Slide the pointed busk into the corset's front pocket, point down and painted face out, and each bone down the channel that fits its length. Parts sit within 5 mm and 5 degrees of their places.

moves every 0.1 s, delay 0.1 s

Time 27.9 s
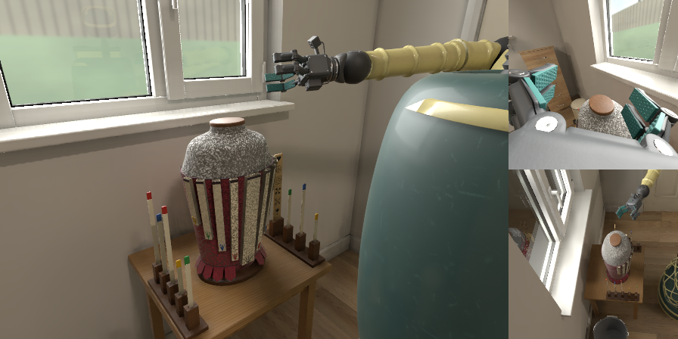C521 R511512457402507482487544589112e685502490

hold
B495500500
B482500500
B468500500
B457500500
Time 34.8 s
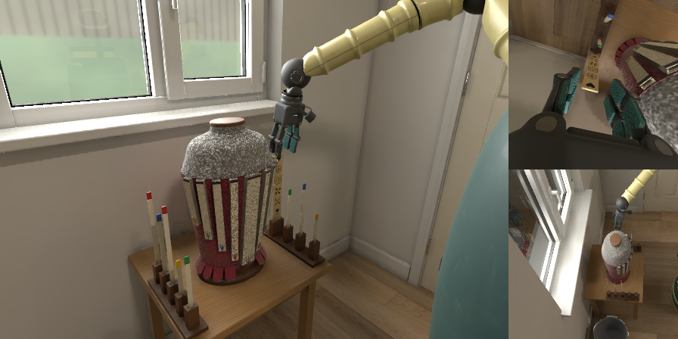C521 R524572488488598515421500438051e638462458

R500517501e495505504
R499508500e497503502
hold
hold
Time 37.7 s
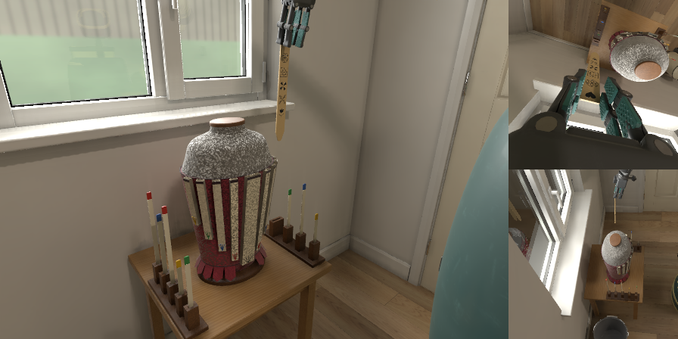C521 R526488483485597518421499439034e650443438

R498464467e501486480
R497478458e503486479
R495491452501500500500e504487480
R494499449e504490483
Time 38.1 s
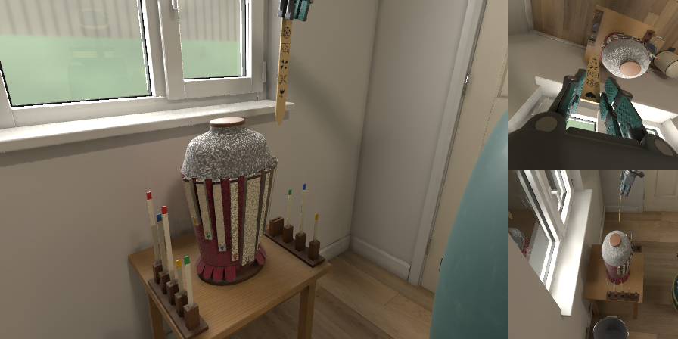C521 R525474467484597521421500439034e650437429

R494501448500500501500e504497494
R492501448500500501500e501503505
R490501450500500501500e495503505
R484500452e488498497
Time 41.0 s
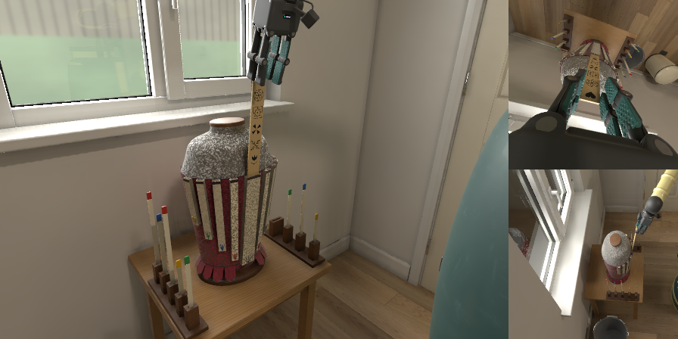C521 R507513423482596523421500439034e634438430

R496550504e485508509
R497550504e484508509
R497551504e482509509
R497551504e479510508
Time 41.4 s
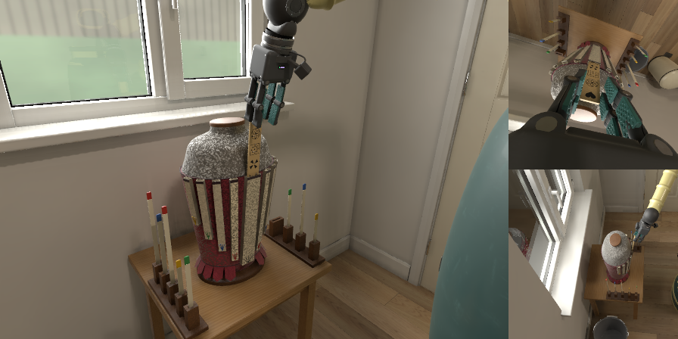C521 R505535425482596523421500439034e627441434

R496550504e478510508
R497545504e479510507
R497540503e480510506
R498529503
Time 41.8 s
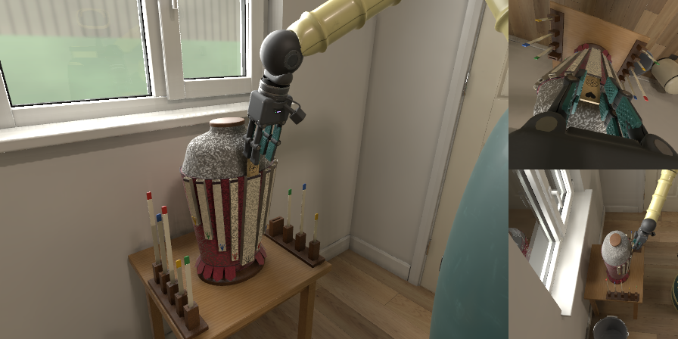C521 R504557426482596523421500439034e618445437

R498521502
R499510501
R499502500
hold
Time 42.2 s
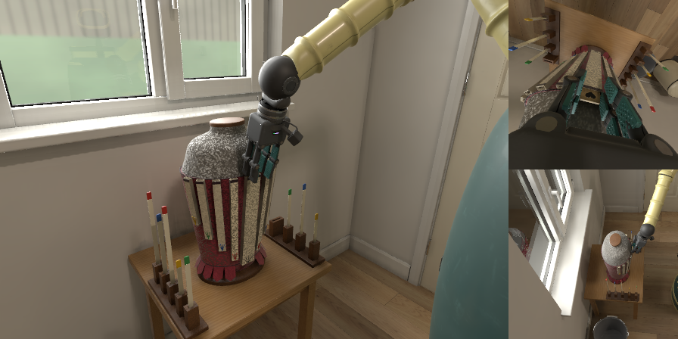C521 R503567427482596523421500439034e613447438

hold
R499501500500500500515
R499501500500500500510
hold
hold
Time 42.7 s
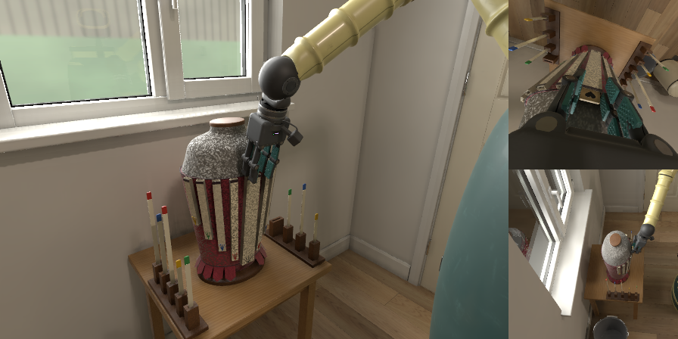C521 R503567427482596523421500439044e613447438

R501492498
R503481496
R498475490e508495497
R487477483499500499503e495498495
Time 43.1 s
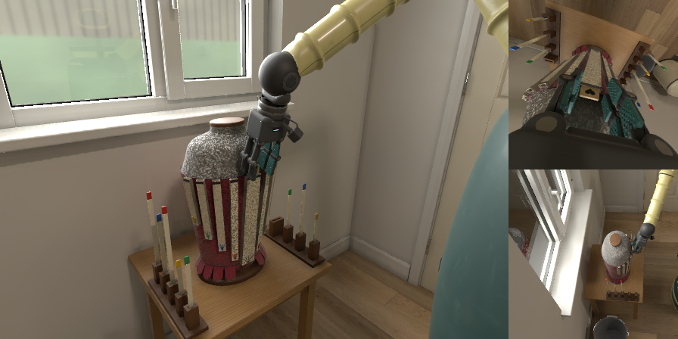C521 R504563426482596523421500439044e615446437

R474486479498499498496e478499490
R463496476e464503488
R459503476499500499496e457508489
R457506480498500499500e456511490
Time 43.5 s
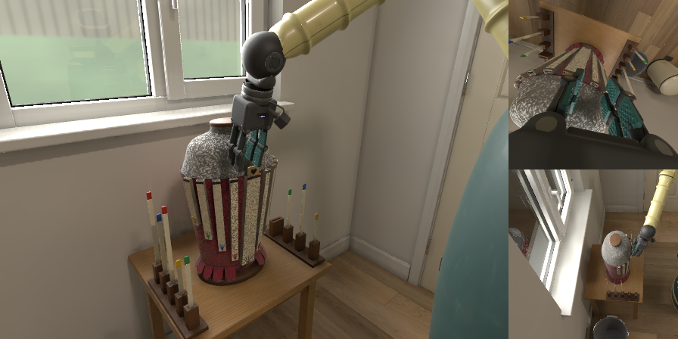C521 R493557417483596522421500438040e607446433

R455507484498500499497e456514491
R454508487498500499500e457517492
R453509490e458520493
R454509493499500500500e460522493
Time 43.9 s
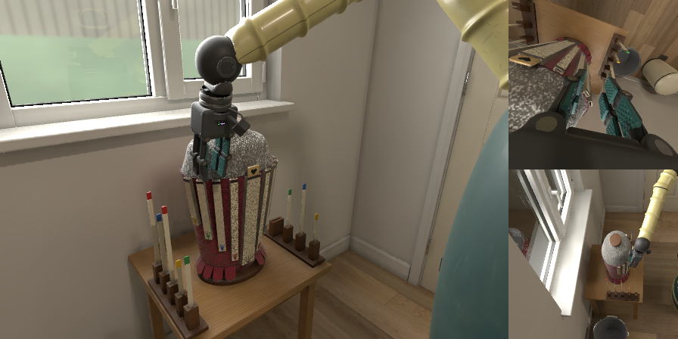C521 R474560410486597519421500439034e587452429

R457513495499500499496e461524494
R462520496
R473524497499500500500
R487523499
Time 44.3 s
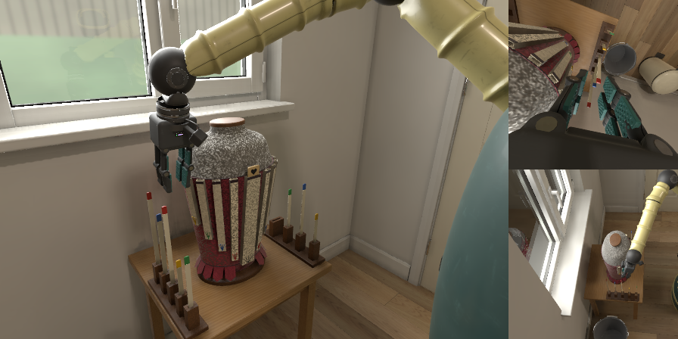C521 R455566407488598517421501439030e569463426

R497516501
R500507501
hold
hold
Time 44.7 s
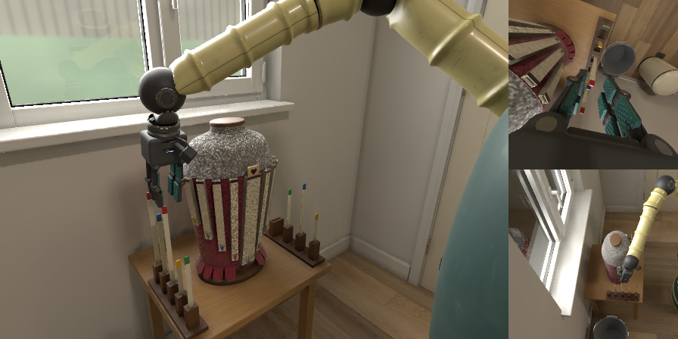C521 R451573407488598516421501439030e564466425

hold
R500513500500500500497e497506504
R499525500500500500505e492511504
R499527501e492510502
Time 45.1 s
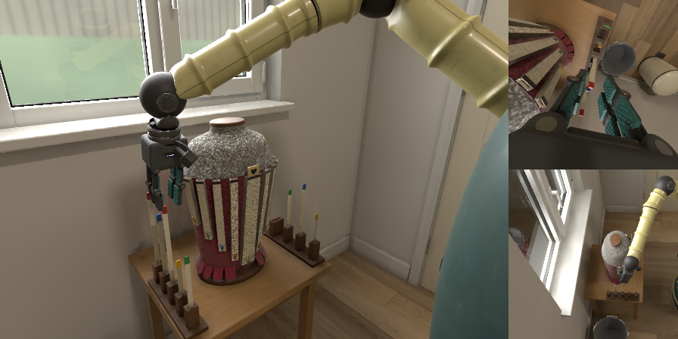C521 R451577407488598516421500439026e564467426

R499521501e494508501
R500510500
R500503500
hold
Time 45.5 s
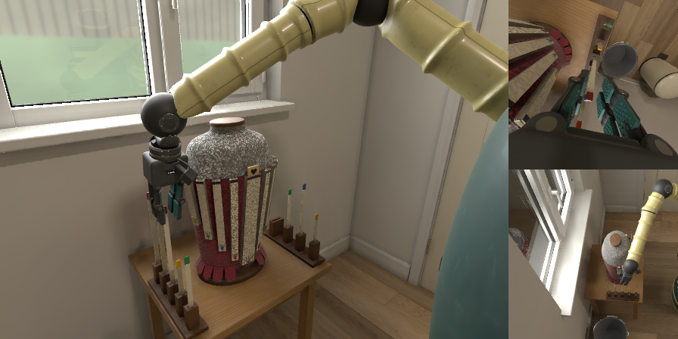C521 R451584407488598516421501439025e561471426

R500500500500500500475
R500500500
hold
hold
hold
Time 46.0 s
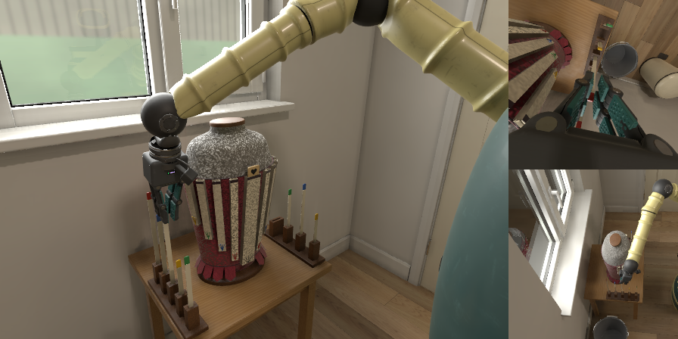C521 R451584407488598516421501439011e560471426

hold
R500486500
R500471500
R501460499e513486500
R501458499e514487501
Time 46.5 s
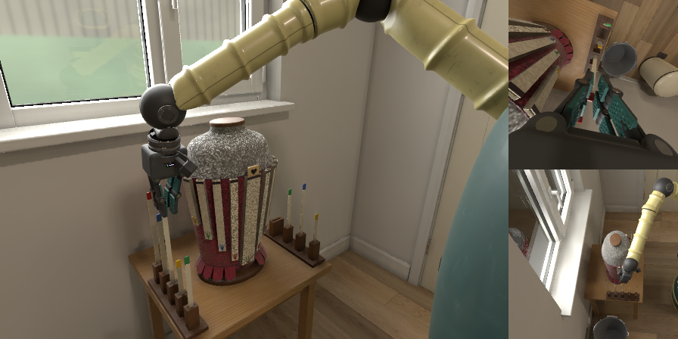C521 R451578407488598516421500439011e563468425

R503457499e515484497
R506455497501501500500e517481495
R512453495501503501500e520477492
R516452494501505501500e523475490
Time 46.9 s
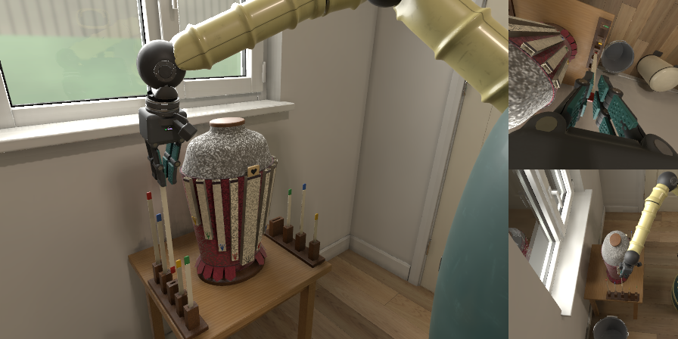C521 R452559407487598517421500439011e569461425

R519450494502505500500e524475489
R519450493502505500500e524475488
R519451493502505500500e524476487
R520452493501505500500e524478487
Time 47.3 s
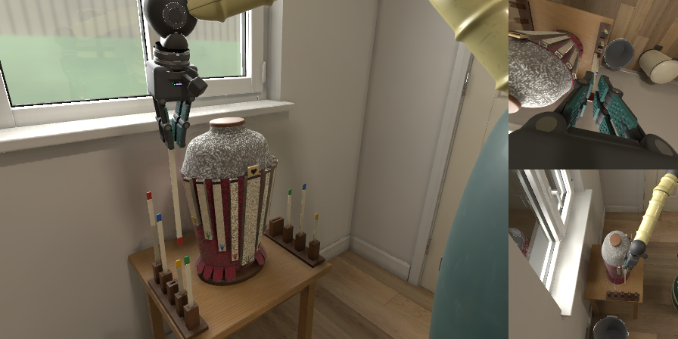C521 R460537404487597520416501445011e580450420

R521451494501505500500e525480487
R522451496502505500500e525481487
R523452499502505500500e526482488
R524453501502506500500e526483490
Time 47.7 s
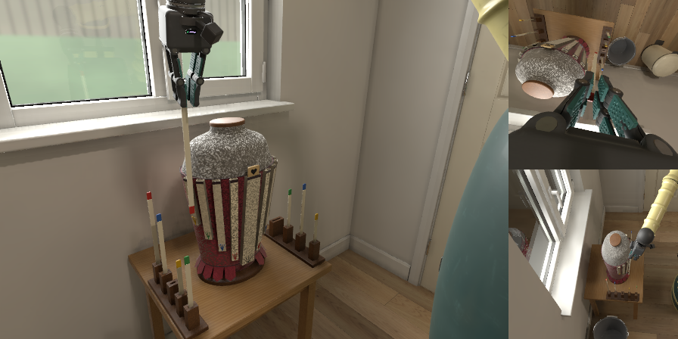C521 R469515401488596524413501451011e592440414

R527454506502506500500e528484493
R530458511502506500500e531486495
R532463518502505500500e534489498
R532472522502505500500e533492502
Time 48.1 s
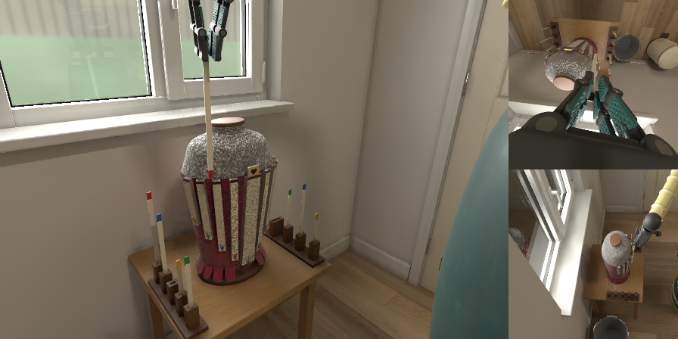C521 R481495404490596527409502459011e605433411

R523494518501504500500
R511515512501502500500
R502518506
R500510501
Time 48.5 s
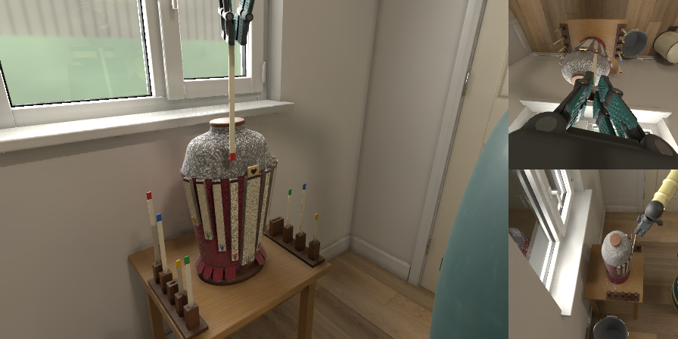C521 R491492411490595530407502464011e616431413

R501503500
R500502500
hold
hold
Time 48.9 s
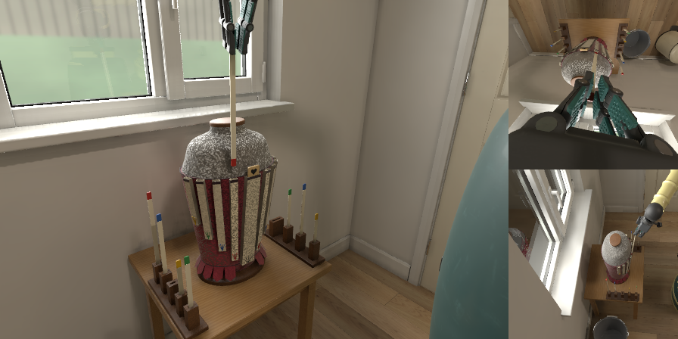C521 R491495412491595530407502464011e616431413

hold
R500509500501501500500e499501502
R500519501e497502503
R499523502501500500500e497502503
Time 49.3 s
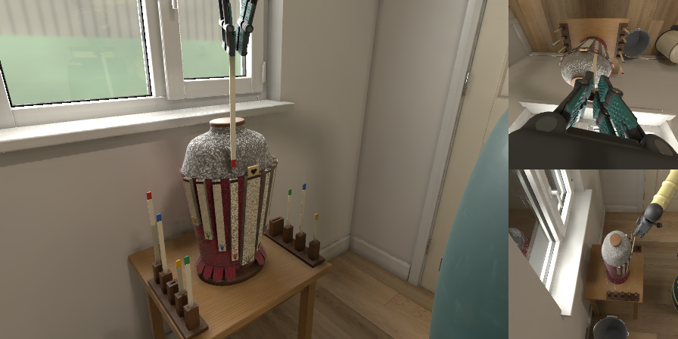C521 R491496412491595530406502465011e615431413

R499521502e497502504
R500523502e497503505
R500527503e496504505
R499536504e493506507
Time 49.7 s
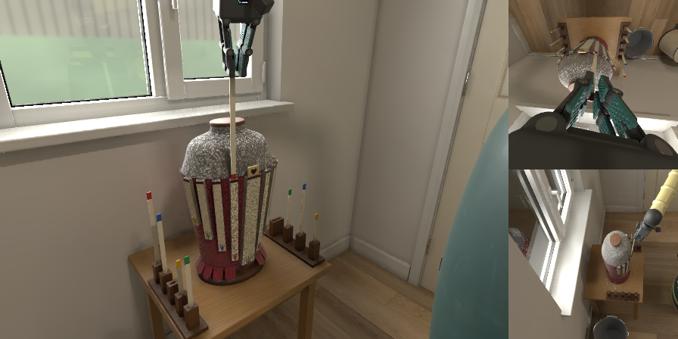C521 R491506413491594531406503465011e614432415

R499544505e490507509
R499548505e488508509
R499550505e486509508
R499551505e484510508
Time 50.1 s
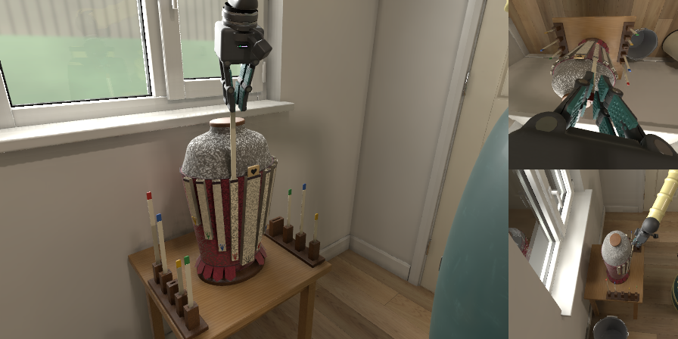C521 R491525415491595531406503465011e609436419

R499550506e483510508
R499550506e481510507
R499549505e480511506
R499545504e481511505
